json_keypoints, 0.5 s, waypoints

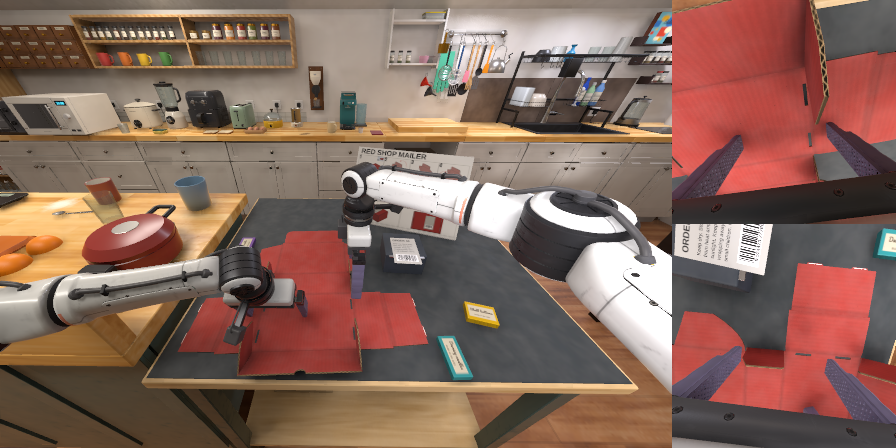R 572 -51 80, 0 0 -100, -100 2 0, 128. L 500 147 18, 36 0 -93, 1 100 0, 127. Base. Head 0 34. Camera 156 0 518, 83 0 -56, 0 -100 0
{"right": {"points": [572.5, -50.0, 200.2, 646.0, -52.2, 79.9, 498.0, -48.9, 80.6]}, "left": {"points": [456.5, 147.9, 130.1, 500.4, 220.9, 18.0, 498.7, 73.7, 18.1]}, "base": [0.0, 0.0, 0.000], "head": [-0.001, 0.600]}

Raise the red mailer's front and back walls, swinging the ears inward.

{"right": {"points": [573.4, -49.8, 170.7, 647.5, -52.0, 50.8, 499.5, -48.5, 50.6]}, "left": {"points": [456.2, 149.3, 118.0, 499.2, 222.5, 5.6, 495.8, 75.0, 5.1]}, "base": [0.0, 0.1, 0.000]}
